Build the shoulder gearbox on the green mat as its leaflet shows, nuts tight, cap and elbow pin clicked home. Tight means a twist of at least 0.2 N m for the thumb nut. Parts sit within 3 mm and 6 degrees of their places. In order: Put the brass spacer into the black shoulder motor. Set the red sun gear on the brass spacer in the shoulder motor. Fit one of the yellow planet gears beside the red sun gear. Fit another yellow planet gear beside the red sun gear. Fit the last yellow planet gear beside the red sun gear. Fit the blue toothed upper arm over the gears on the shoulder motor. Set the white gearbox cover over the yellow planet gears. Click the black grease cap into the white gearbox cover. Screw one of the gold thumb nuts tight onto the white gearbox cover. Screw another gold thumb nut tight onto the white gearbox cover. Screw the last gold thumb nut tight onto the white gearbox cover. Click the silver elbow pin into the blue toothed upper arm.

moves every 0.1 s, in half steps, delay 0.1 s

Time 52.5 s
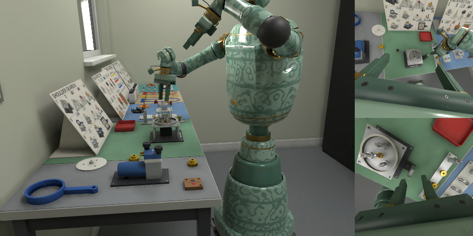C517 R479576590489599493431498573036e504547655 L510511532438575523528493596110e570501459

R483500628496526507500e544496615
R483500628497528508500e554492611
R484500627497532508500e563486606
R486500628495534510500e570476602
R486502628495532510500e574466597
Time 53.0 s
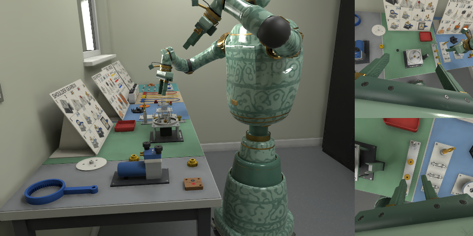C517 R475576625479597492454497589036e518546686 L510511532438575523528493596110e570501459

R484502630495532510500
R486502628495532510500
R487504618497530508500
R489504609497528508500
R489508606497526508500e536320530
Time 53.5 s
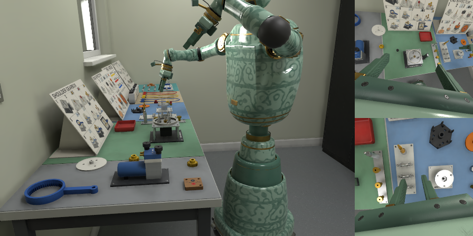C517 R472577659468595496482498598036e538528710 L510511532438575523528493596110e570501459

R486512611497528511500
R487516624498532513500
R488522628500532511500
R489528626502534511500
R489536623502534511500
